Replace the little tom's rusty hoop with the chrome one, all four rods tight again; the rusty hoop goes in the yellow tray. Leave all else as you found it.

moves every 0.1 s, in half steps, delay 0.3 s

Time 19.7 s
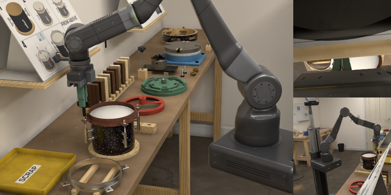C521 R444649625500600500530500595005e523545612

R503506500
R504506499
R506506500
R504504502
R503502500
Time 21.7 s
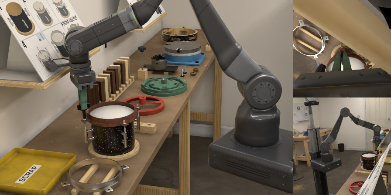C521 R444651625500600500463500593005e523545612

R506482500500504500500
R517474496500514500500
R532472491500526500500
R548478485500532500500
R559488483500534500500
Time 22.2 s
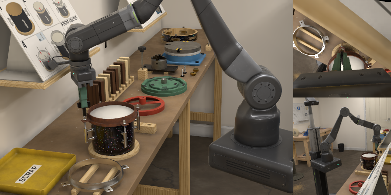C521 R444649625500600500466500594005e524545612

R565494481500534500500
R568494481500534500500
R568494481500534500500
R567494483500534500500
R563494481500532500500
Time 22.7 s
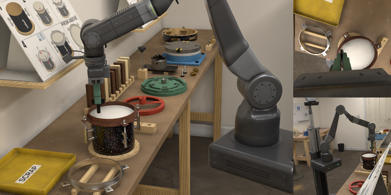C521 R458645620500600500495500600005e535538611

R559496483499530498500
R549502487499524498500
R535510491500518500500
R520516496
R507516499
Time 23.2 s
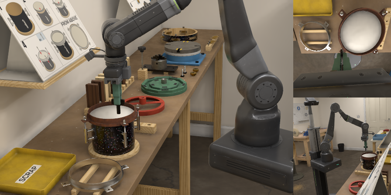C521 R474645615500600500524500597005e548532610

R501514502
R501510502
hold
hold
hold
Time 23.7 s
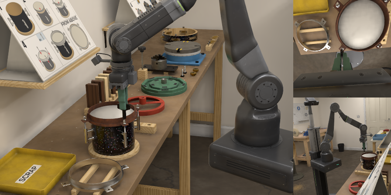C521 R478649614500600500530500595005e550532609

R501500502
R501502502
R501504502
R503506500
R503508500
R503508500
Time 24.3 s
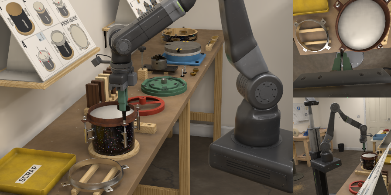C521 R477650614500600500530500595005e549532609

R503508500
R503508500
hold
hold
hold
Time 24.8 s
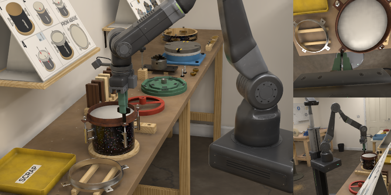C521 R477652614500600500530500595005e548532609

R503500500500482500500
R503500500500460500500
R503498500499438498500
R503498500499424498500
R503498500500424500500
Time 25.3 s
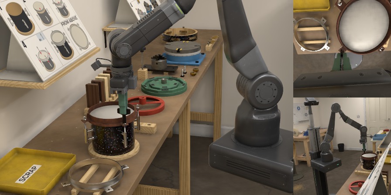C521 R477652614500600501521499598005e547532609

R503498500500436500500
R503494500
R504490502500498500500
R504490502
hold
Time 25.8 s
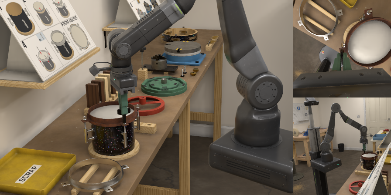C521 R477652614500600500462500592005e547533609

hold
R503490500
R501482504500502500500
R493474522500514500500
R479472544500526500500
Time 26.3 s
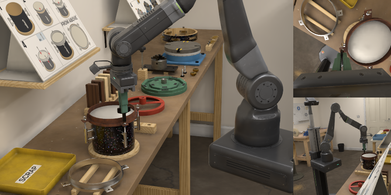C521 R477651614500600500464500593005e548532609

R465480564500532500500
R460490576500534500500
R458496583500534500500
R458496583501534502500
R458496583501534502500
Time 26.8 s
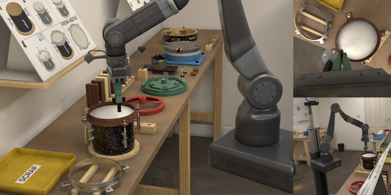C521 R472646625500600500482500598005e547532612

R458494580501534502500
R461494578500532500500
R464496572500530500500
R471504559500524500500
R478510542501518502500
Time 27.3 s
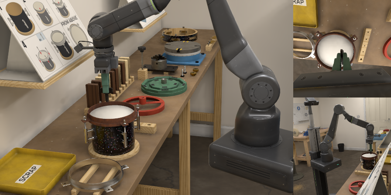C521 R460645647500600500514500599005e536537620

R490514522
R500514506
R504512499500500500500
R503508500
R501504502
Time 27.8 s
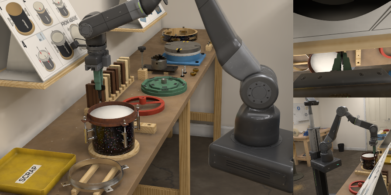C521 R454647659500600500530500595005e528542627

hold
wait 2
R504500499
R504502499
R502504499
R502506499
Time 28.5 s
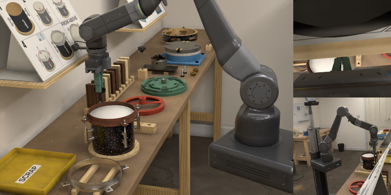C521 R454649659500600500530500595005e527543627

R503508500
R503508500
R504508499
R504506499
hold
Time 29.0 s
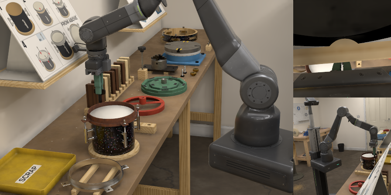C521 R454651658500600500530500595005e527543627

hold
hold
R504498499500480500500
R504498499500458500500
R504498499500438500500
R506498500499424498500
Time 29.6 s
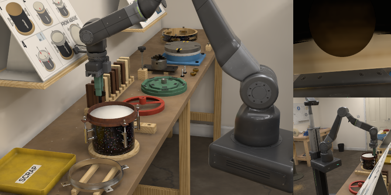C521 R454652658500600500530500595005e526544627

R506498500499424498500
R506498500502434499500
R506494500502466499500
R504490502500496500500
R504490502499506498500
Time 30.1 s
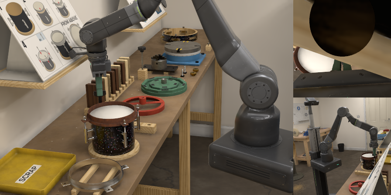C521 R454652658500600500476500597005e526544627

hold
hold
R503490500
R508482501500498500500
R532474507500486500500
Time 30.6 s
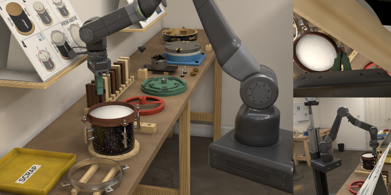C521 R454651658500600500464500593005e527544627

R558474516500472500500
R583482524501466502500
R597492528500464500500
R601496529500462500500
R601498529500460500500
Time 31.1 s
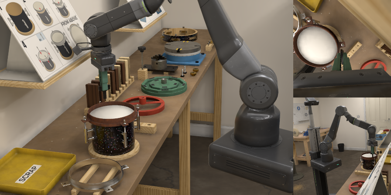C521 R460647660500600500454500589005e532540627

R601502527502462499500
R593510523502462499500
R571536518502462499500
R544564512500462500500
R521588506500466500500
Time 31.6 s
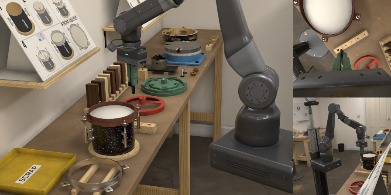C521 R487647667500600500426500568005e550532628

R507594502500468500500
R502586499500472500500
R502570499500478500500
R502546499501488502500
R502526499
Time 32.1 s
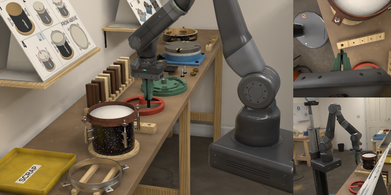C521 R497664670500600500408500540005e544535633

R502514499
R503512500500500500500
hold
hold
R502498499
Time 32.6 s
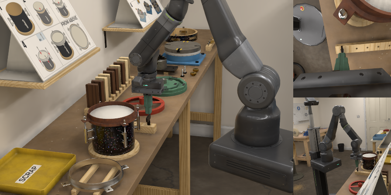C521 R497677670500600500405500530000e535540636

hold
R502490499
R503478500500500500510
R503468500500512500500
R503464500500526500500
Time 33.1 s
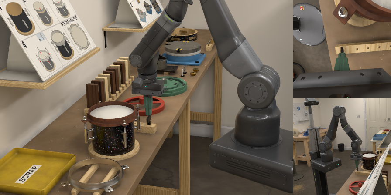C521 R497677670500600500405500530000e534541637

R502460499500534500500
R502458499500536500500
R502458499500538500500
R502458499500538500500
R500462497500538500500
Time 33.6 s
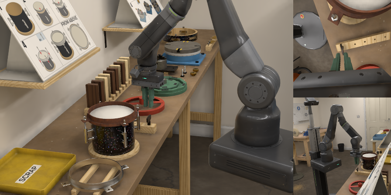C521 R497668670500600500412500548010e540537634

R499466493500538500500
R497470487500538500500
R496472483500538500500
R495478478500538500500
R492484472500538500500
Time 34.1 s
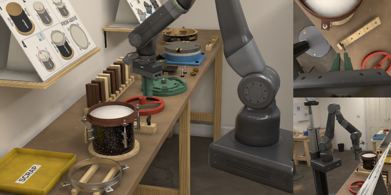C521 R497658669500600500434500575010e548533631

R490488467500538500500
R489492462500538500500
R489496459500538500500
R489496459498538501500
R488496461498538501500
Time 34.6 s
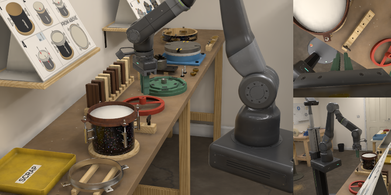C521 R494654662500600501465499594010e551531626

R488496461500538500500
R488496458500538500500
R488494458498538501500
R489494459498538501500
R488496461499538498500
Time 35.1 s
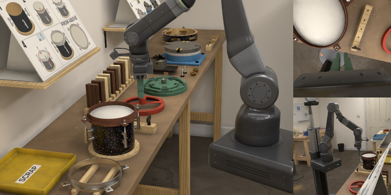C521 R490653651500600501500499600010e552531622

R488496461499538498500
R488496461500538500500
R489494459498538501500
R489496459498538501500
R488496461500538500500
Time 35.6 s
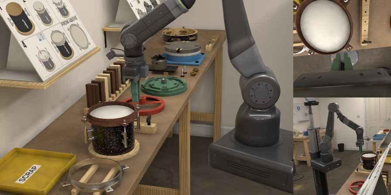C521 R487652640501600500535499594010e551531618

R488496461500538500500
R488496461500538500500
R489496459498538501500
R488496461498538501500
R488494461500538500500
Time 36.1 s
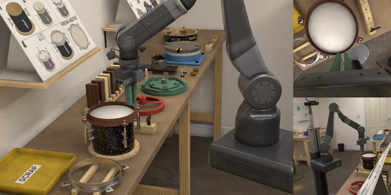C521 R483651629500600500566499575010e551531615

R488496461500536500500
R489496462500534500500
R492502470498530501500
R493510477498524501500
R497516487500514500500
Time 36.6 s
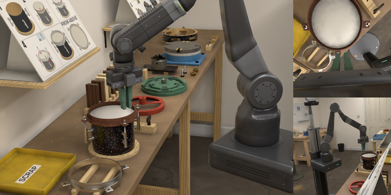C521 R479650619500600501588499548010e549532611

R499516496
R503514500
R504510502
hold
R501502502
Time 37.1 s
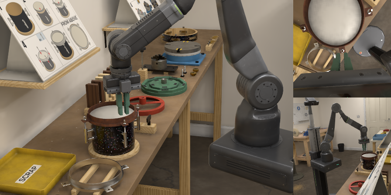C521 R477653614500600501594499535010e546533608

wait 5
R501498502
hold
hold
R501510502
R503520500
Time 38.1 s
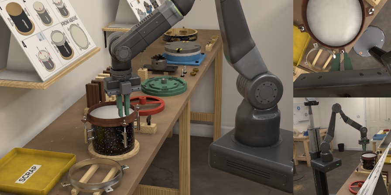C521 R477655614500600500594500535010e545533608

R503522500
R503520500498500501500
R503516503
R503510503
hold
R503500500
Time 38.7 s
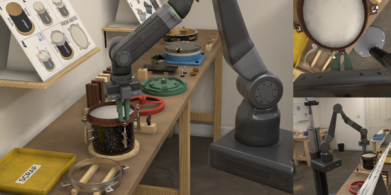C521 R477659614500600500594500535010e542535608

R503500500500500500490
hold
hold
hold
hold
hold
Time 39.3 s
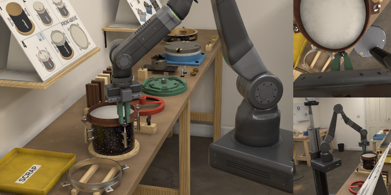C521 R477661614500600500594500535010e541535608

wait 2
R501498502500454500500
R501498502500408500500
R501498502500390500500
R501498502500390500500
R501498502500390500500
R501498502500390500500
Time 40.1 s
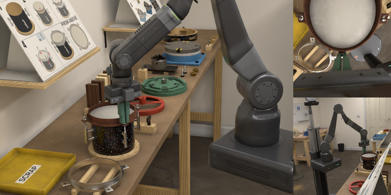C521 R477661614500600500577500564004e541535608

R501498502500390500500
R501498502500388500500
R501498502500388500500
R501498502500390500500
R501498502500390500500
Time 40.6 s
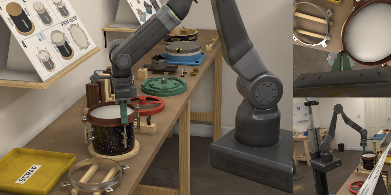C521 R477661614501600500486500599004e541535608

R501498502498390501500
R501498502498388501500
R501498502501388502500
R501498502501390502500
R501498502500390500500
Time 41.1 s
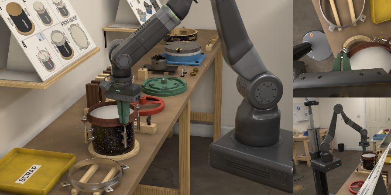C521 R478661614501600500408501539004e541535608

R501498502500390500500
R501498502500396500510
R501498502498434501506
hold
R501498502500496500500
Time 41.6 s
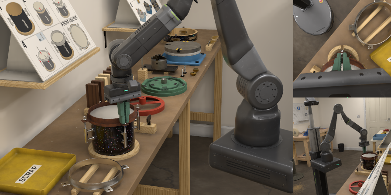C521 R478661614500600500419501441004e541535608

hold
hold
R503500500500508500500
R503500500500544500500
R503498500500584500500
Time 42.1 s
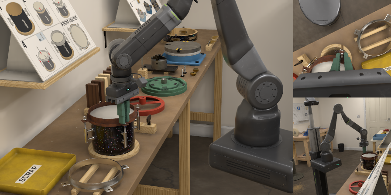C521 R477660615500600500440500420010e541535608

R503498500500602500500
R501498502501606502500
R501500502500606500500
R503500500500606500500
R503498500500606500500
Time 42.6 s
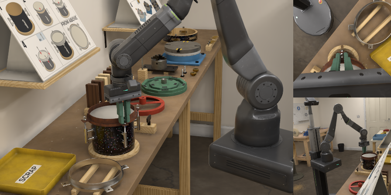C521 R477660614500600500408500460010e541535608

R503498500500604500500
R501498502500604500500
R501500502500606500500
R501500502500606500500
R503500500500606500500
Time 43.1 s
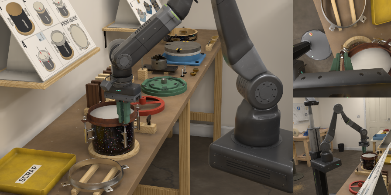C521 R478660614500600500416500554010e541535608

R503498500500606500500
R503498500500606500500
R501498502500606500500
R501498502500606500500
R501500502500604500500
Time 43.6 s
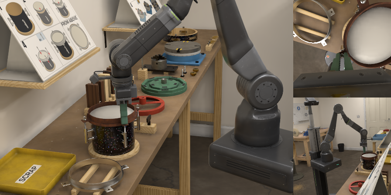C521 R477661614500600500498500600010e541535608

R503500500500604500500
R503498500500606500500
R503498500501606502500
R501498502501606502500
R501498502498606501500
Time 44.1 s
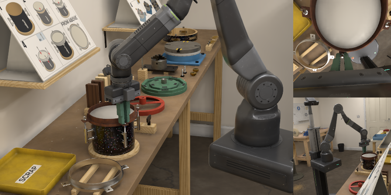C521 R477661614501600500582500558010e541535608

R501498502498606501500
R503500500500598500500
R503500500500562500500
hold
hold
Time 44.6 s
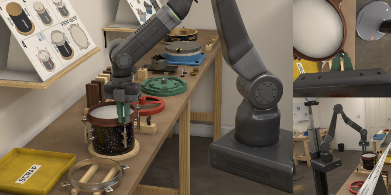C521 R477660615500600500593500463010e541535608

R501498502500500500490
hold
hold
hold
hold
hold
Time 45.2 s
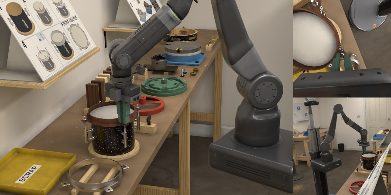C521 R477661614500600500579500439010e541535608

R501500502501492502500
R501500502501456502500
R501500502500418500500
R501500502500398500500
R501500502500394500500
R501500502500394500500
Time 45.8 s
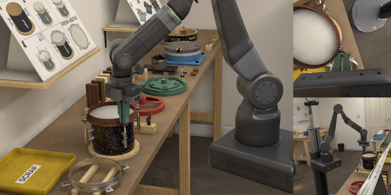C521 R477661614500600500587500451004e541535608

R501500502500396500500
R501500502500394500500
R501500502500394500500
R501500502500394500500
R501500502500394500500
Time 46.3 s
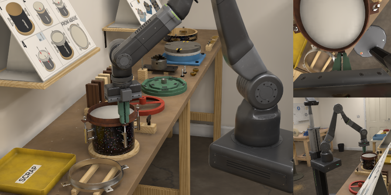C521 R478660614500600500590500543004e541535608

R501500502500394500500
R501500502500396500500
R501500502500396500500
R500500500500394500500
R500500500500394500500
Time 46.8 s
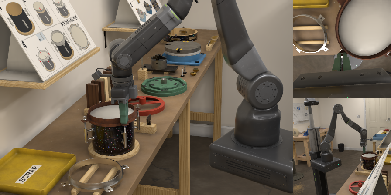C521 R478660614500600500514500599004e541535608

R500500500500394500500
R500500500498394501500
R500500500498394501500
R500500500500394500500
R500500500500394500500
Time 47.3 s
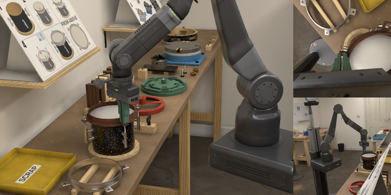C521 R478660615501600500426500567004e541535608

R502500499498394501500
R503500500498396501500
R503500500500396500500
R503500500500402500510
R503500500500436500506
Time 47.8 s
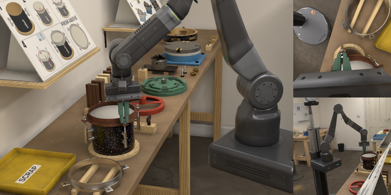C521 R477660615500600500403500475004e541535608

hold
hold
hold
hold
hold
